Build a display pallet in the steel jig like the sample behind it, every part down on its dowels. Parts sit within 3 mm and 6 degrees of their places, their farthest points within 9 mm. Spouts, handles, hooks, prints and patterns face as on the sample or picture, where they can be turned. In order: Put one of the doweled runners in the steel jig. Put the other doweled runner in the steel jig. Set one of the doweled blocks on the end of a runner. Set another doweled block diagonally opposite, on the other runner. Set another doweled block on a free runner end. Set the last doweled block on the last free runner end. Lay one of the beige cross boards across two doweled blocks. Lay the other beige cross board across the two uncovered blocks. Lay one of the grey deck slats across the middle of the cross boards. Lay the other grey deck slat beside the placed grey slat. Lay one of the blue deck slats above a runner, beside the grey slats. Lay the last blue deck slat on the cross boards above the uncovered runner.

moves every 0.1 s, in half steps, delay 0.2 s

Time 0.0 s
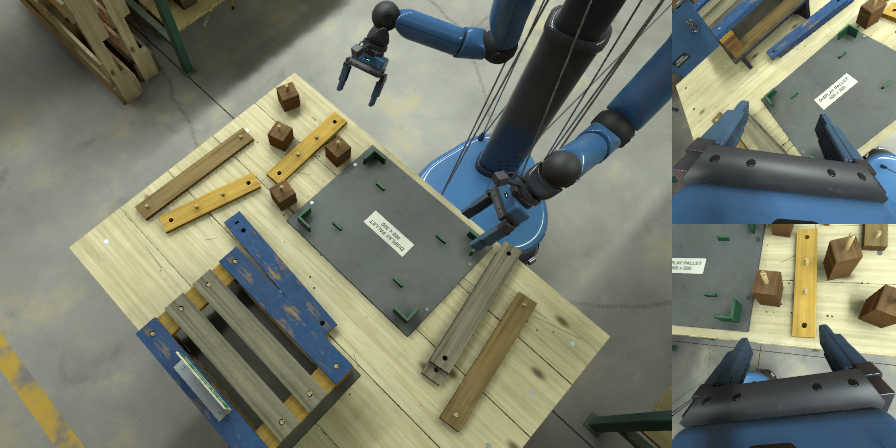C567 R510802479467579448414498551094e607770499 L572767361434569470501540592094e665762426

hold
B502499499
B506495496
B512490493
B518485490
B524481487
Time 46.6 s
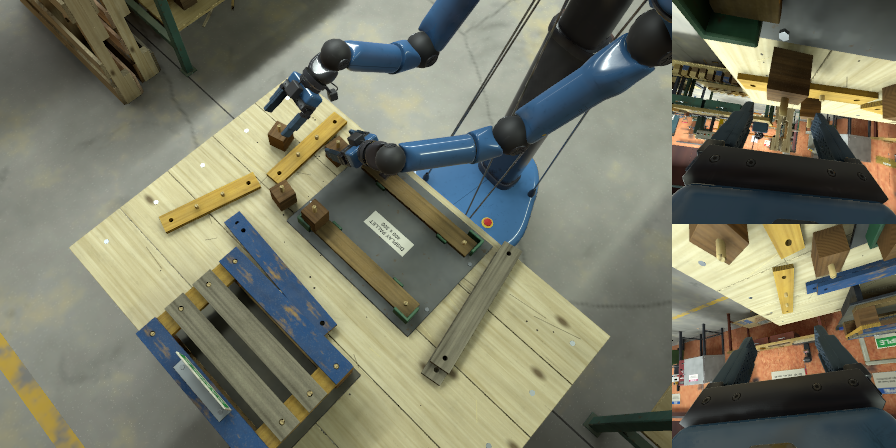C567 R457780443433561458553499415081e557781504 L499809445447562558426500433081e608775430

L484514520500502500500
L479524524
L479532524
L486536518
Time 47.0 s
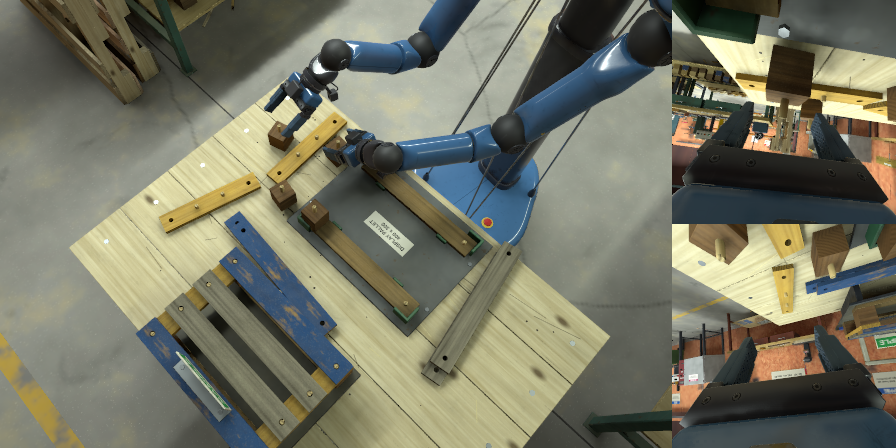C567 R457780443433561458553499415081e557781504 L497811448447562559426500433081e606773430

L492534510
L496532504
L498522502
L500510502
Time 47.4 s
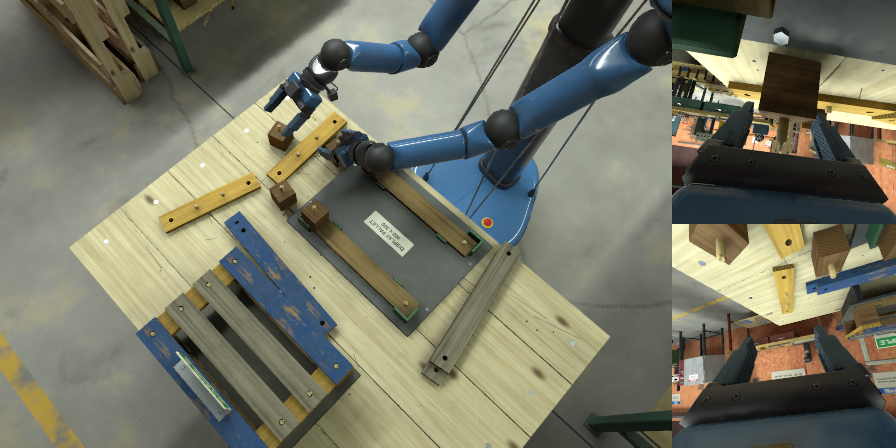C567 R457780443433561458553499415081e557781504 L493819451447562559425500434081e602770431

hold
hold
hold
L500498498500500500460
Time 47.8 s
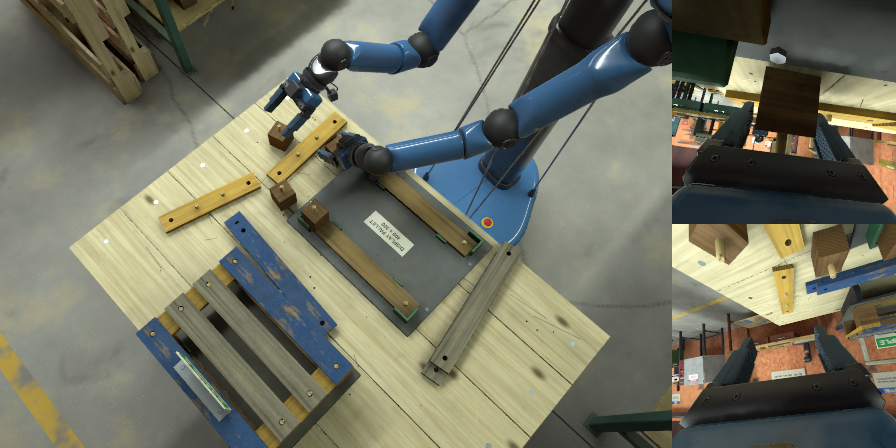C567 R457780443433561458553499415081e557781504 L493822452447562559425500433081e601769432

L500500498500500500460
L500500500500500500460
hold
L500498502500500500460
L502498500500500500490
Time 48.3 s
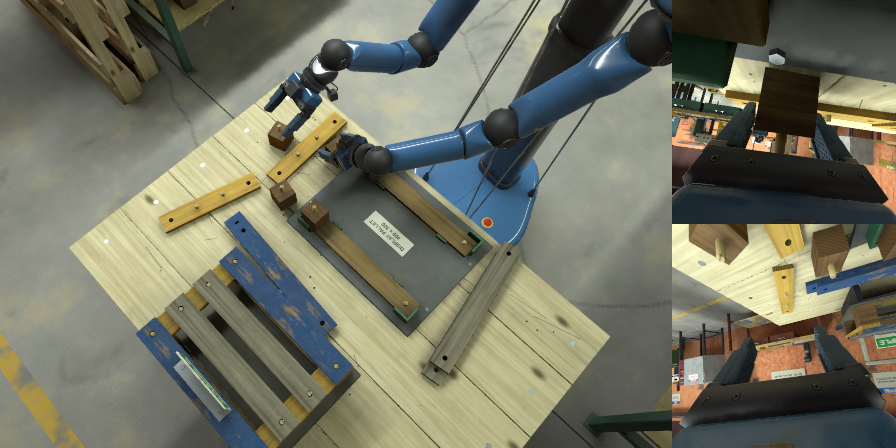C567 R457780443433561458553499415081e557781504 L493822452447562559425500433068e601769431

L502494500500500500490
L500486500500500500490
L500468492500498500500
L503450476500492500500
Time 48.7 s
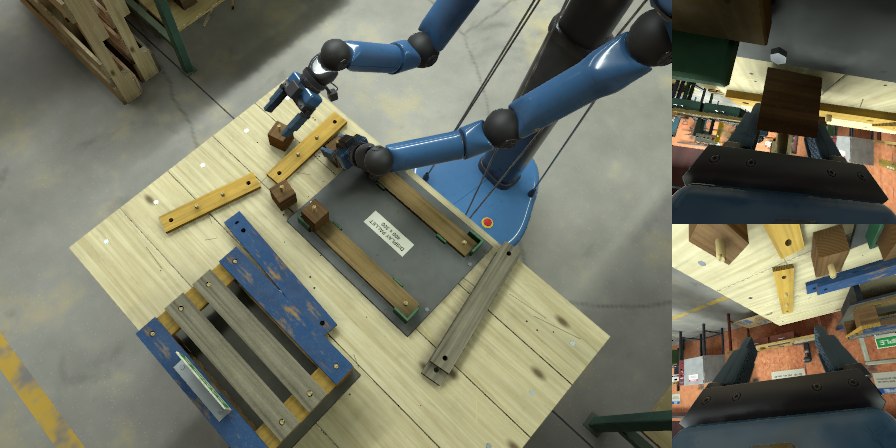C567 R457780443433561458553499415081e557781504 L493821452447562559425500433057e601770432

L507446450500484500500
L512458418502476500500
L516472396502470502500
L522484390500466502500
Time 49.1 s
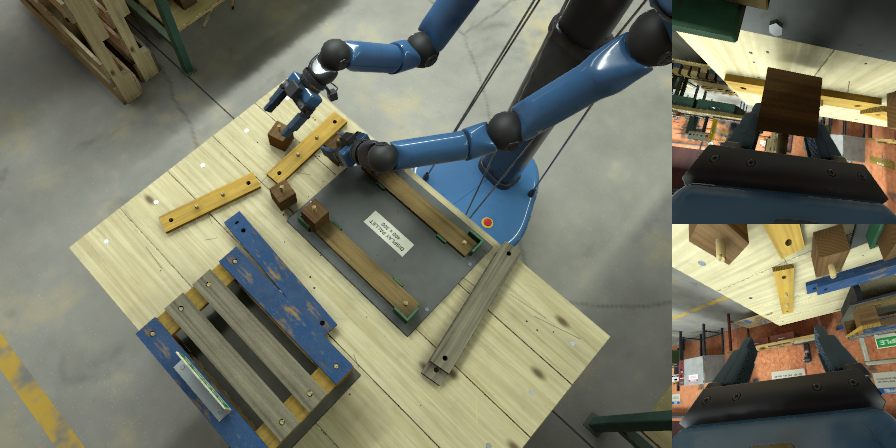C567 R457780443433561458553499415081e557781504 L494813446444562555430500429057e605772430

L526490395500462500500
L532494399500462500500
L538496403500462500500
L544496409500462500500
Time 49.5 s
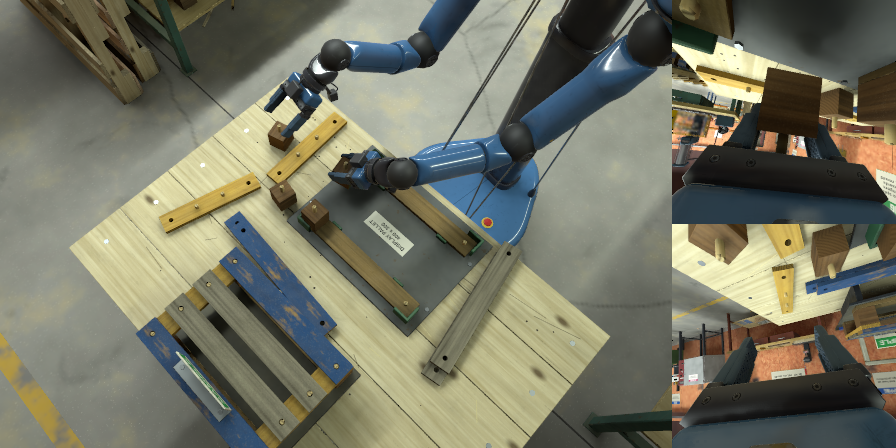C567 R457780443433561458553499415081e557781504 L498808423431561540450500413057e614778426

L548494415500464500500
L554494421500464500500
L560496427500462500500
L566496433500462500500
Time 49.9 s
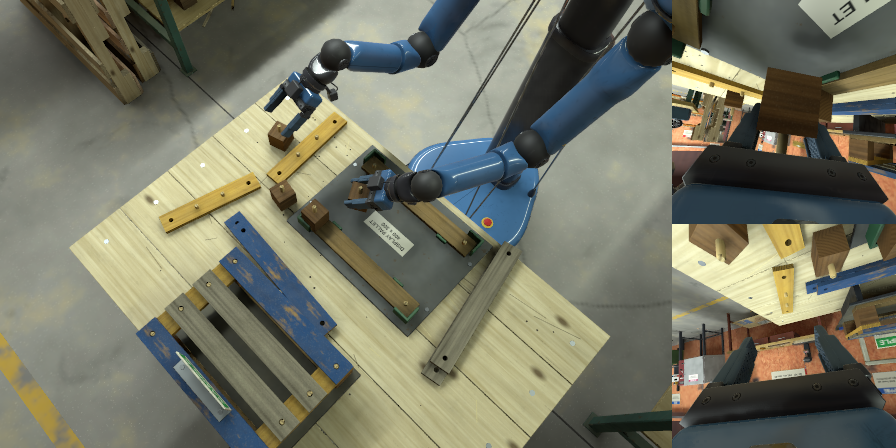C567 R457780443433561458553499415081e557781504 L508807402423561519476500403057e624784425

L569496440500462500500
L575496444498462500500
L581496450498462500500
L585498456500464500500
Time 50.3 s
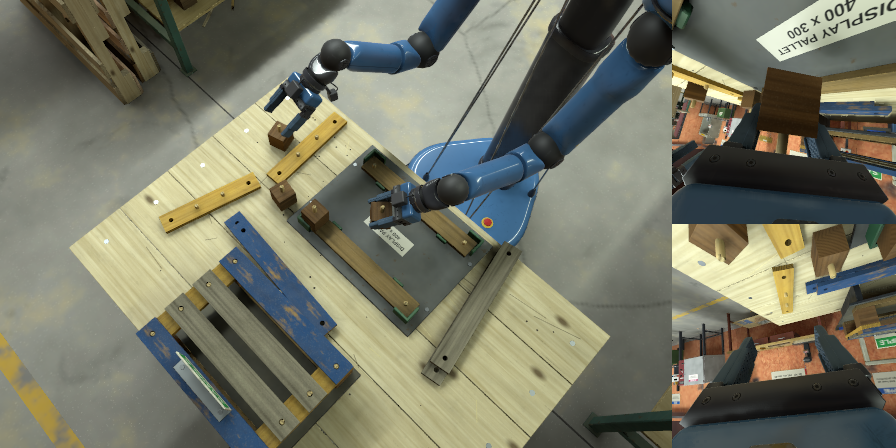C567 R457780443433561458553499415081e557781504 L522806387421561496505501400057e636789428

L591498462500464500500
L597498468500462500500
L603500474500462500500
L606502480500464498500
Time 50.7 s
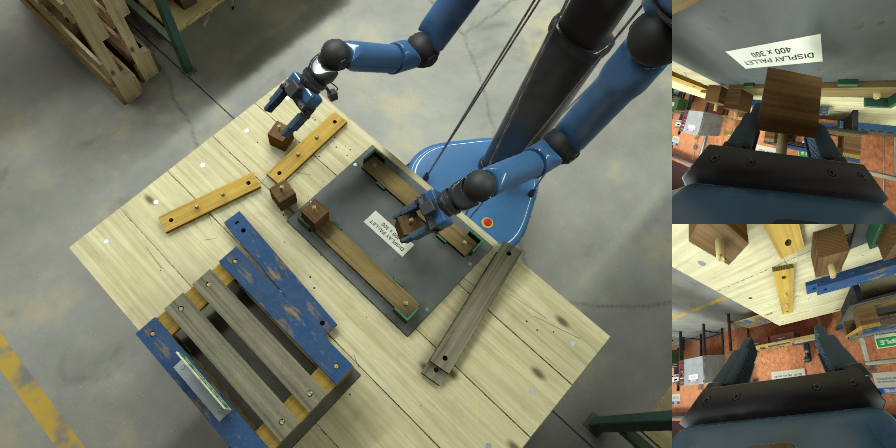C567 R457780443433561458553499415081e557781504 L543806376426561472536500407057e653793436

L608504488500464498500
L606506492500466500500
L590510498500472500500
L568512502500478500500
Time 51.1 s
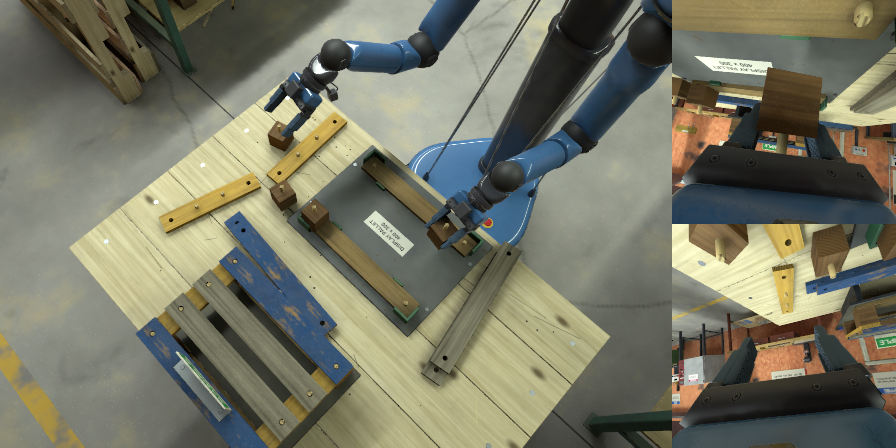C567 R457780443433561458553499415081e557781504 L567806372437561453560500420057e667794446

L544514501500486500500
L518512500
L504508500
hold
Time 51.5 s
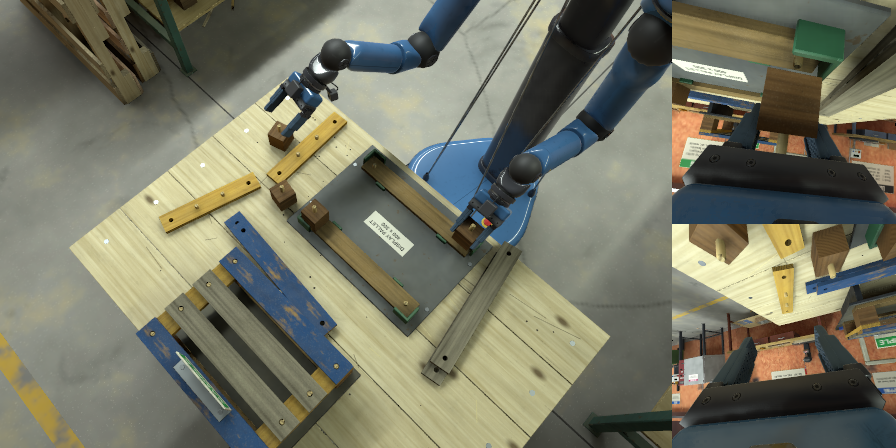C567 R457780443433561458553499415081e557781504 L580808372444561444571501429057e674793452

hold
hold
L498502498
L498506496500498500500
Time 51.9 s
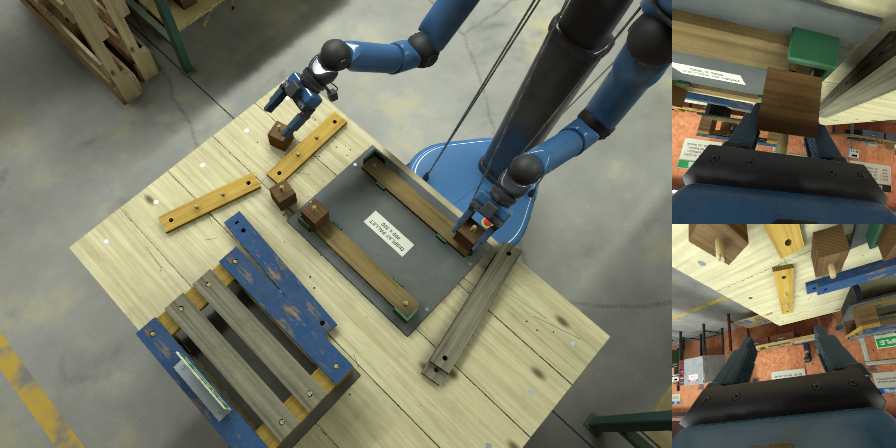C567 R457780443433561458553499415081e557781504 L580810372444561444571501429057e675793452

L498514496
L500522500
L500526500
L500526502
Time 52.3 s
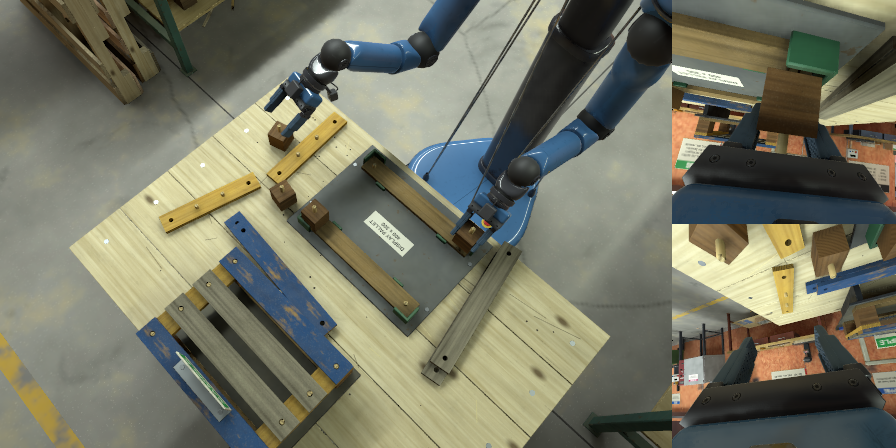C567 R457780443433561458553499415081e557781504 L580813371444561444571501430057e674793452

L502524502
L500528500
L500526500502500498500
L500526500
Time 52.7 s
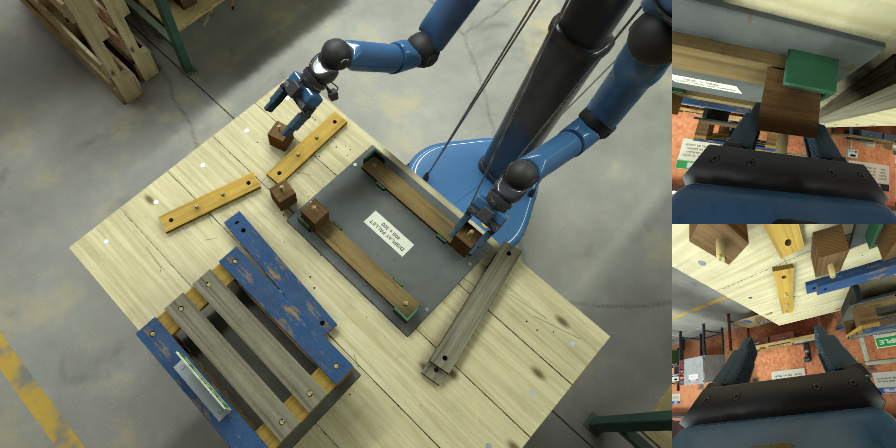C567 R457780443433561458553499415081e557781504 L580816371444560443571500430057e675793452

hold
hold
L502516500
L502510500
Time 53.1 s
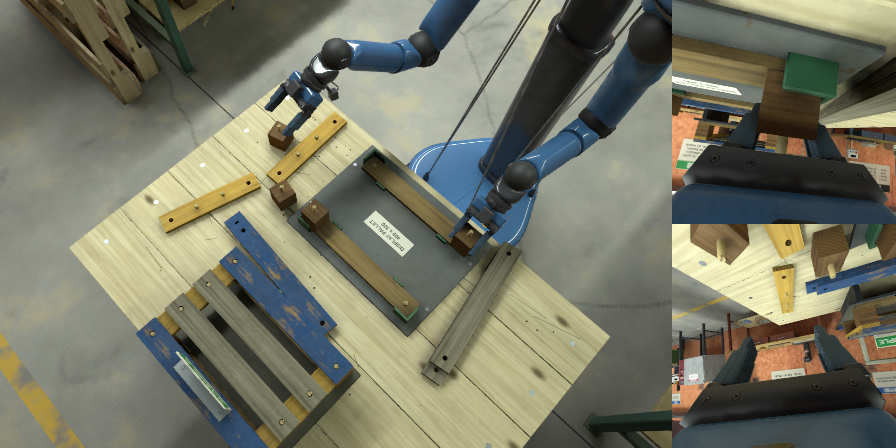C567 R457780443433561458553499415081e557781504 L580817371444561444571500430057e675793452

L502506500
L500502500
hold
hold
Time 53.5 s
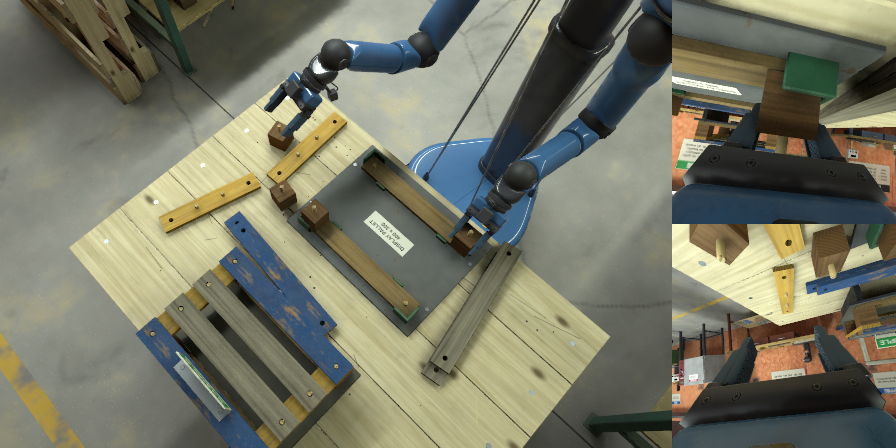C567 R457780443433561458553499415081e557781504 L580817371444561444571500430057e675793452

hold
L500502500500500500524
hold
hold
hold
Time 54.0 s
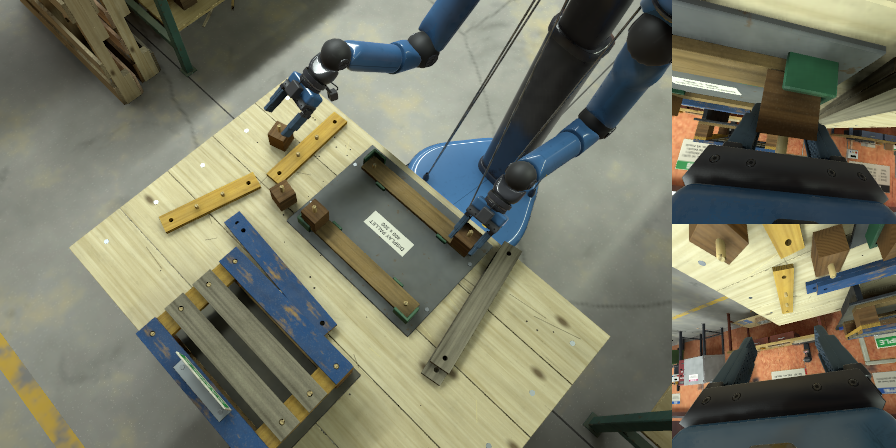C567 R457780443433561458553499415081e557781504 L580817371444561444571500430057e675793452

L500500500
hold
R502500500500502500500
R500502502500504500500 L502492500
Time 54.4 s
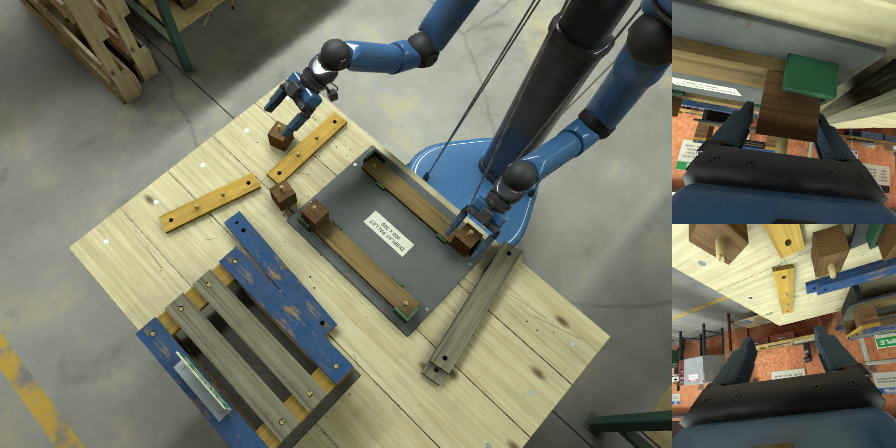C567 R457780443433561458553499415081e557781504 L580817371444561444571500430081e675793452

R500504504500508500500 L502484500
R500512508500516500500 L500466500
R498518512500524500500 L498450500
R498524516500530500500 L500440500
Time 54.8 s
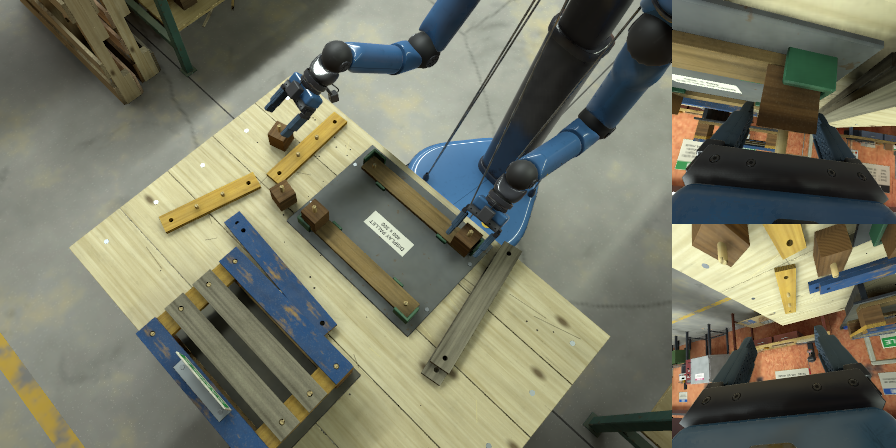C567 R457782444430561463547499412081e558781504 L580813371444561444571500430081e675793452

R498526520500536500500 L500436500
R498526520500538500500 L498444500
R498528520502538500500 L498458500
R498528520502538500500 L498476500
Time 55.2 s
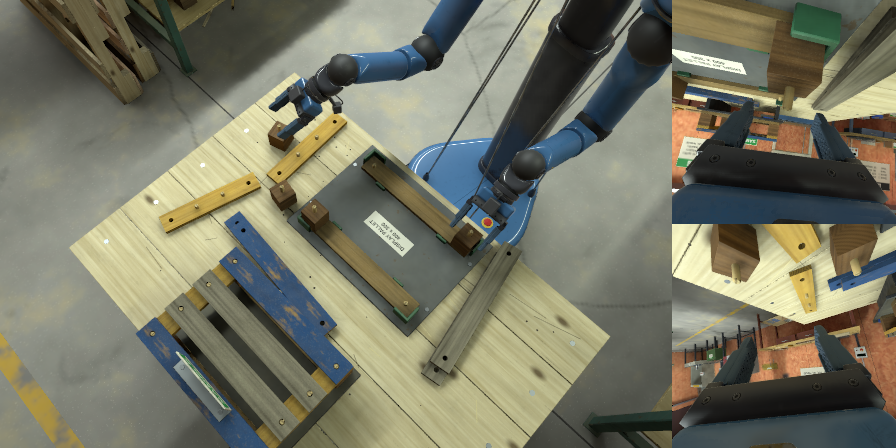C567 R456787447424561479526499403081e561782503 L580802371444561444571500430081e672793450

R500528520500538500500 L500488500
R502528522500538502500
R502530522500538502500
R502532522500538500500
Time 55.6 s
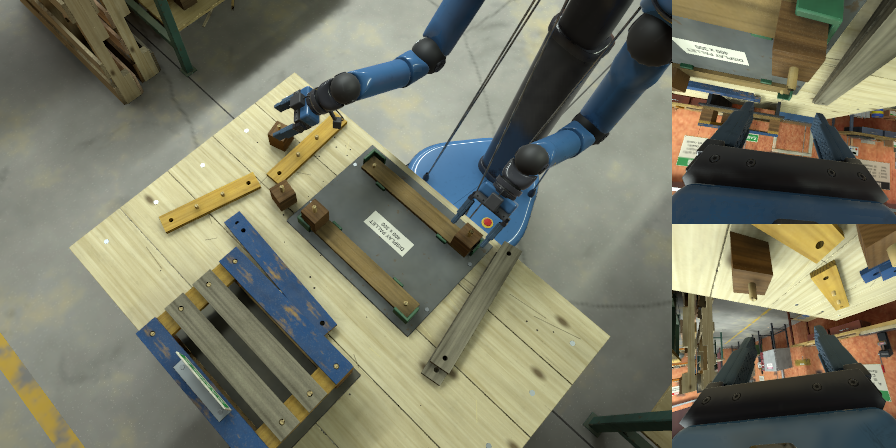C567 R456793452421561502497500400081e561781499 L579797371444561444571500430081e670794449

R502532520500536500500
R502536518500536500500
R502540518500534498500
R504538514500528500500
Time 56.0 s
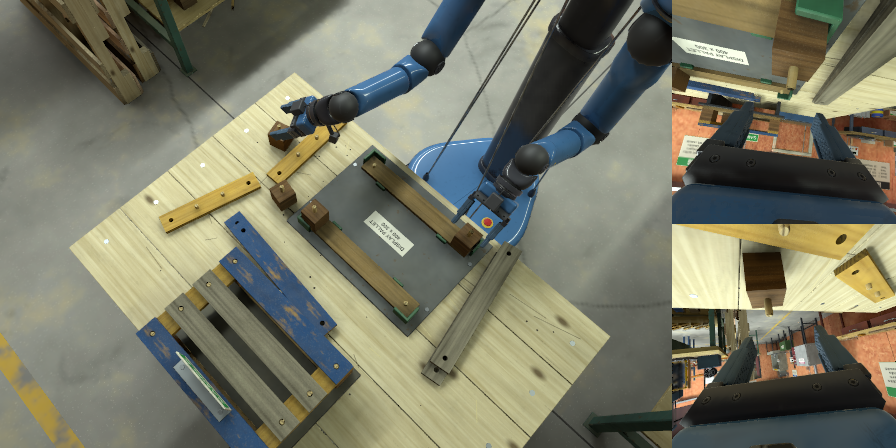C567 R456800456424561524469500405081e560779495 L579797371444561444571500430081e670794449

R504536510500520500500
R502526506
R500512502500502500500
hold
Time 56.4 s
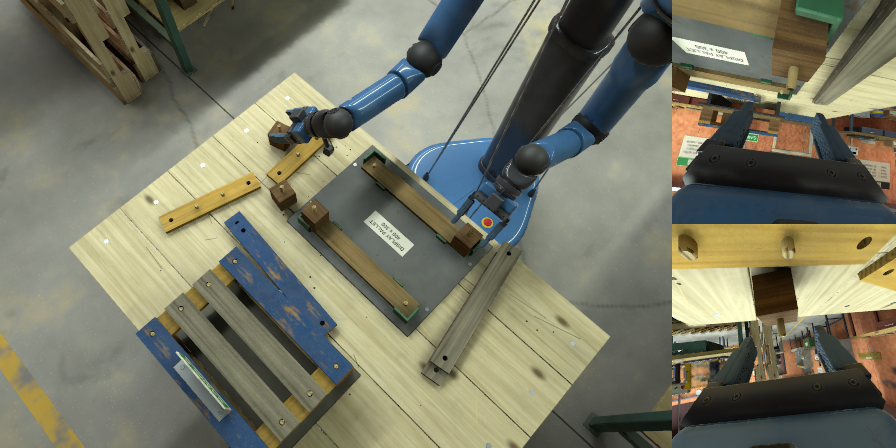C567 R457809459430561538452500412081e557775491 L579797371444561444571500430081e670794449

hold
hold
R494504504
R486508508
R478514512
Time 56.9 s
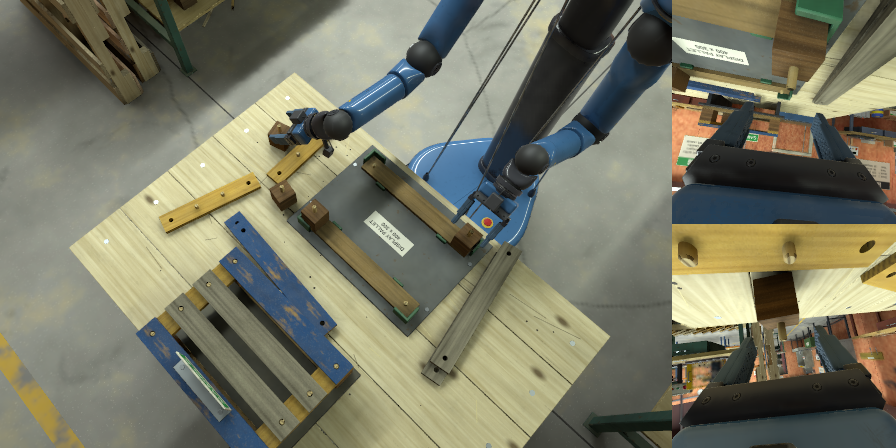C567 R457810459430561538452500412081e556775491 L579797371444561444571500430081e670794449

R474522515
R474532515
R480536512
R488536506
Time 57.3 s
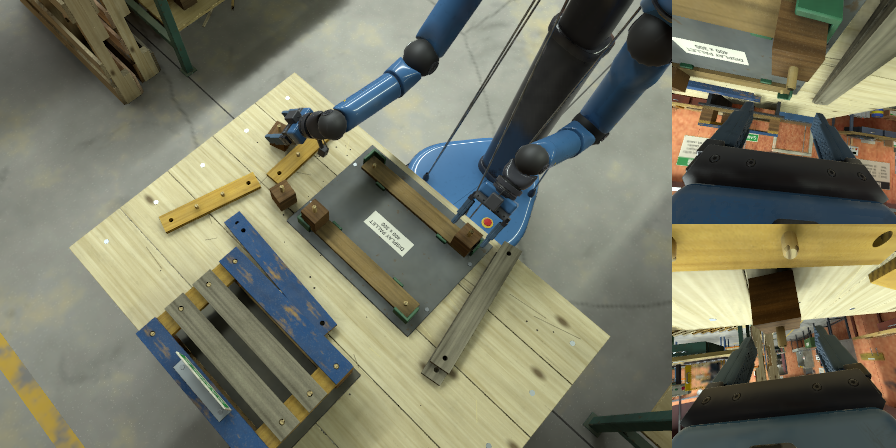C567 R453813461430561538452500412081e554774491 L579797371444561444571500430081e670794449

R494534504
R498520502
R500508500
hold
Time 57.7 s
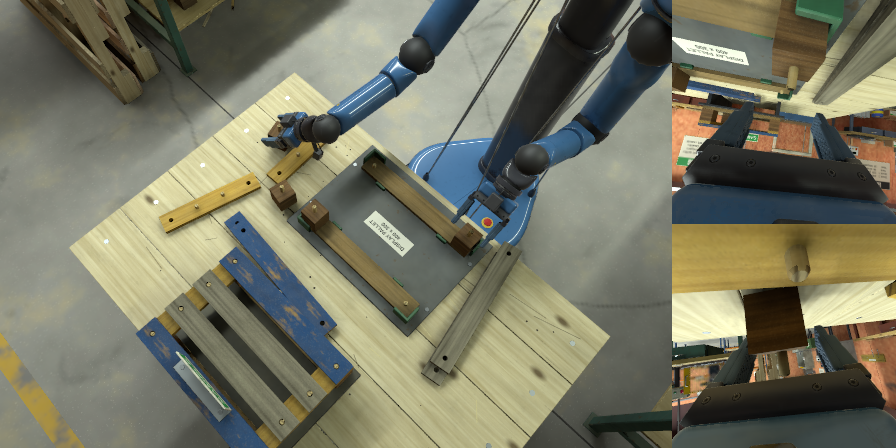C567 R449821463430561538452500412081e551772491 L579797371444561444571500430081e670794449

hold
R502500500
hold
R500500500
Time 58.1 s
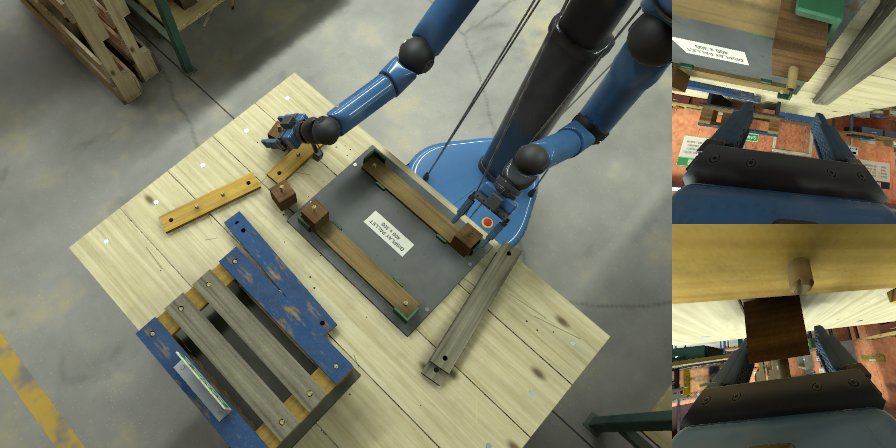C567 R449822463430561538452500412081e551772491 L579797371444561444571500430081e670794449

hold
R500498500500500500460
R500498500500500500460
R500500500500500500460
hold
R500500500500500500460
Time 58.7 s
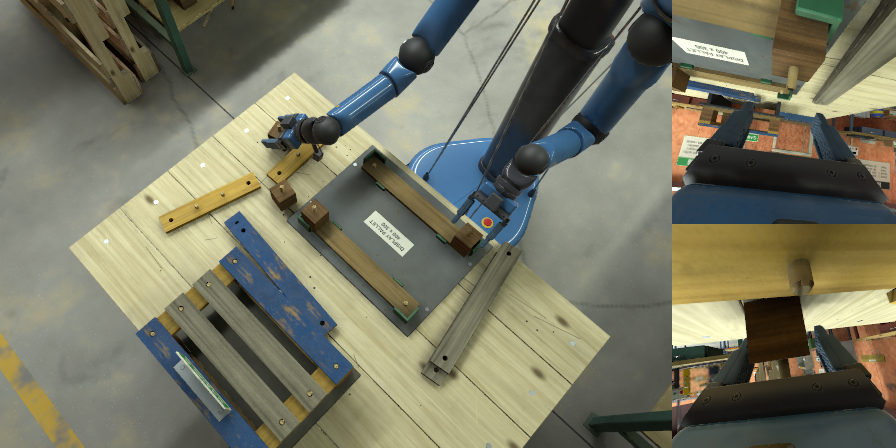C567 R449822463430561538452500412081e551772491 L579797371444561444571500430081e670794449

R500498500500500500460
R500498500500500500490
R500498500500500500490
R502498500500500500490
R502490500
R502478502
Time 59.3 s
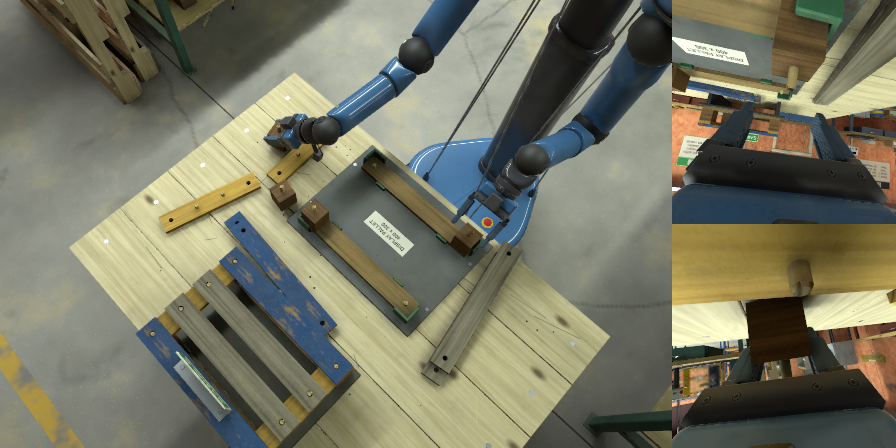C567 R449822463430561538452500412057e551772491 L579797371444561444571500430081e670794449

R504454502
R512434502500496500500
R532430505500486500500
R552438509500478500500
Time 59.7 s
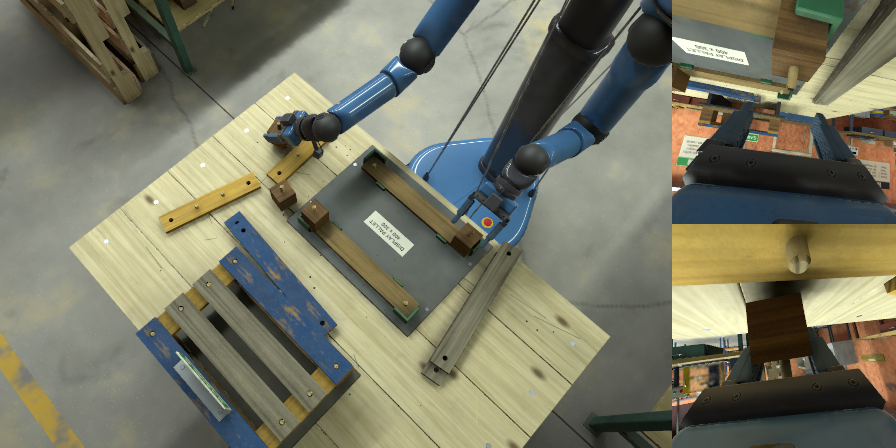C567 R450815463430561537453500412057e553774492 L579797371444561444571500430081e670794449

R566460507500470500500
R574478504502466502500
R578490500502464502500
R576498494500464500500
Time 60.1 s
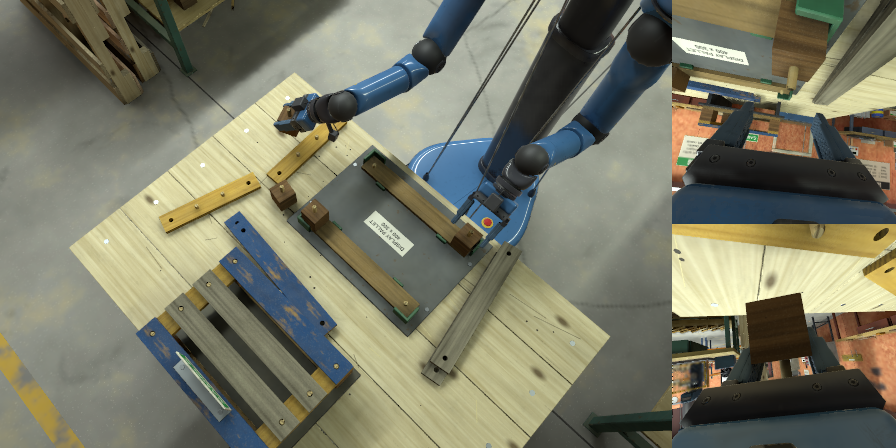C567 R462804464425561523470500405057e568785503 L579797371444561444571500430081e670794449

R574500488500464500500
R572500482500462500500
R571502478500462500500
R571502474500464500500
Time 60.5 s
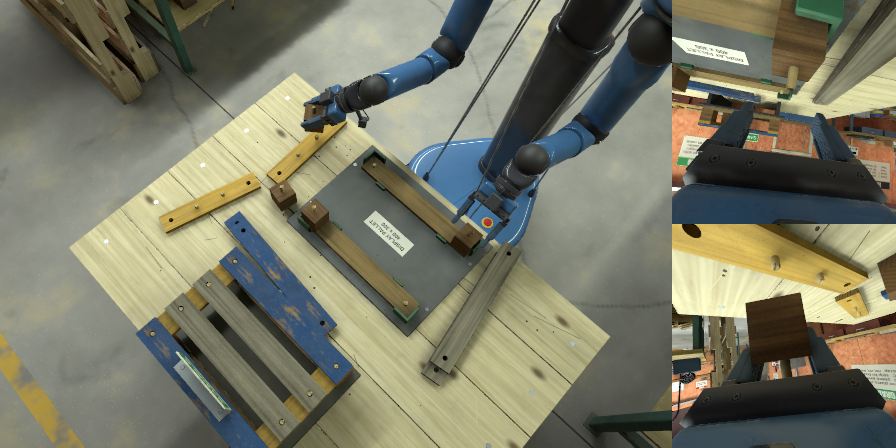C567 R479803462421561502498500400057e583792515 L579797371444561444571500430081e670794449

R571500468500464500500
R569500462500464500500
R565502457500464500500
R565504453500464500500
